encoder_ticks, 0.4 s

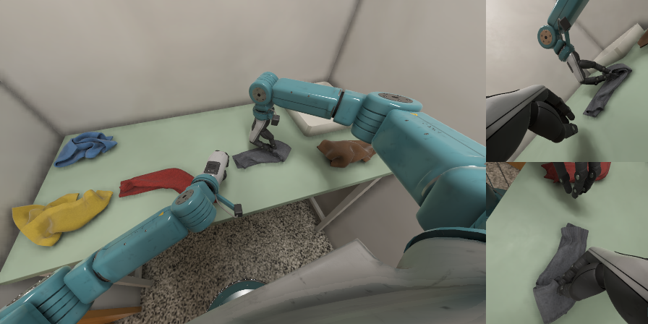R joints 80 38 -77 79 73 -90 -23, 519 -285 836, -30 -57 -76, 35 68 -65, 0, tips 14 38 125, 19 50 125, 3 47 125. L joints 47 12 -74 109 -14 -65 59, 482 -94 857, 44 -24 -87, -76 42 -50, 8, tips 15 -35 124, 21 -58 125, 4 -58 125. Torso joints 258. Base. Head -22 52. Camera 158 -28 1305, 57 -23 -79, -38 -93 0
2954,2485,1168,2947,2884,1025,1782,0,14,38,125,19,50,125,3,47,125,2585,2189,1204,3293,1885,1308,2719,8,15,-35,124,21,-58,125,4,-58,125,258,0,0,2048,1797,2640

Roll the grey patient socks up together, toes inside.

2965,2503,1173,2966,2889,998,1810,1,17,58,118,19,37,120,5,42,123,2585,2189,1204,3293,1885,1308,2719,7,15,-35,124,21,-58,125,4,-58,125,258,0,0,2048,1799,2640
